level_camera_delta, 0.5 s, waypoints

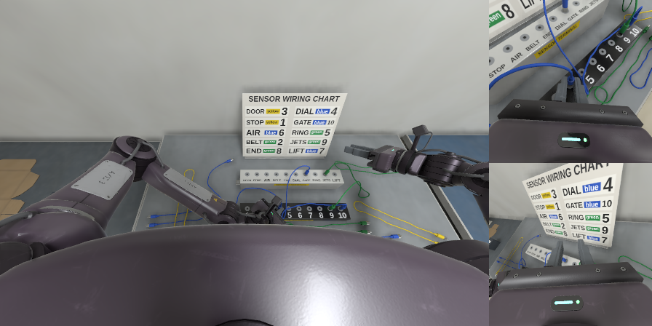R 366 462 319, -55 51 66, 83 34 44, 28. L 130 636 161, 54 71 46, 64 0 -76, 12. Base. Head 0 60. Camera 708, 0 87 50, 100 0 0

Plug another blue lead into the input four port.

R500500500500500500500 L497517498500500500488 B500500500 E499500
